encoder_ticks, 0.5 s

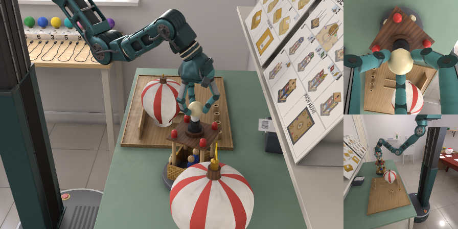R joints 35 41 84 11 -84 164, 550 -310 269, 2 -5 -100, -96 28 -4, 37, tips 0 -27 152, 24 14 152, -23 13 152. Torso joints 835. Base. Camera 504 -1227 838, -2 84 -54, 100 3 1
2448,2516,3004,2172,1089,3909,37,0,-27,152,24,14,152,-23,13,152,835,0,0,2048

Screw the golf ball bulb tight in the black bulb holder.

2491,2547,2945,2374,1018,3641,44,0,-30,152,27,15,152,-25,14,152,835,0,0,2048
